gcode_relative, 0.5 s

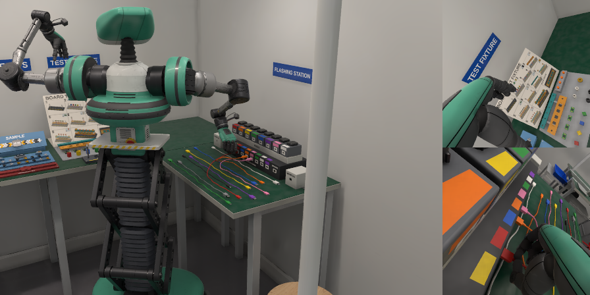R 404 -367 29, 0 0 -100, -80 -60 0, 0, tips 15 41 107, 19 54 109, 7 45 63, -10 43 56, -22 42 51. L 369 469 510, 0 0 -100, -100 0 0, 96, tips 15 12 123, 21 -106 124, 4 -106 125, -13 -107 122, -28 -104 102. Base. Camera -1636 -569 763, 94 12 -32, 12 -99 0

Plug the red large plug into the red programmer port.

T1 G91 G1 X0.8 Y-0.5 Z0.0
